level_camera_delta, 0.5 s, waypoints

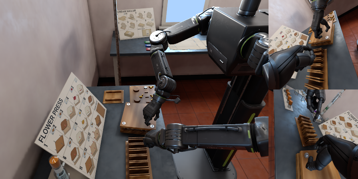R 84 654 582, 0 100 0, -74 0 -68, 17, tips 14 18 90, 14 60 92, 6 37 62, -8 34 55, -18 33 51. L 78 613 417, 0 100 0, 60 0 -80, 0, tips 28 -66 79, 24 -93 101, 4 -33 54, -8 -32 50, -18 -31 46. Base. Camera 736, 0 61 79, 100 0 0

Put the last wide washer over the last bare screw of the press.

R500491502500500500499t500499500i500500500m500500500r500500500l500500500 L500500500t500499500i500500500m500500500r500500500l500500501 B500500500
